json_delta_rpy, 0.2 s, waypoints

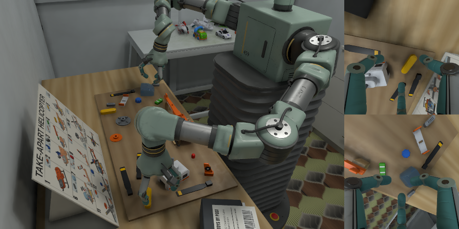R 414 -288 110, 22 -9 -97, 6 -99 10, 42, tips 0 -32 135, 24 14 133, -23 13 133. L 586 267 64, -1 1 -100, 76 66 0, 87, tips 0 52 147, 44 -26 147, -45 -26 147. Base. Camera 734 745 686, -31 -75 -58, -93 37 2

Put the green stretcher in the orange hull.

{"right": {"position": {"x": -5.3, "y": 20.2, "z": 10.8}, "rotation": {"roll": -2.2, "pitch": -4.2, "yaw": 22.5}, "grip": 0.27, "thumb": {"thumb_x": 0.0, "thumb_y": -1.8, "thumb_z": 0.4}, "index": {"index_x": -4.0, "index_y": -2.5, "index_z": -1.3}, "middle": {"middle_x": 1.8, "middle_y": -0.7, "middle_z": 0.1}}, "left": {"position": {"x": 1.0, "y": -0.7, "z": -10.8}, "rotation": {"roll": -0.5, "pitch": -0.7, "yaw": 0.1}, "grip": 0.62, "thumb": {"thumb_x": 0.0, "thumb_y": 0.2, "thumb_z": 0.0}, "index": {"index_x": 0.3, "index_y": -0.3, "index_z": 0.0}, "middle": {"middle_x": -0.6, "middle_y": -0.4, "middle_z": 0.3}}, "base": {"forward": 0.1, "left": 0.1, "turn_left": 0.0}}
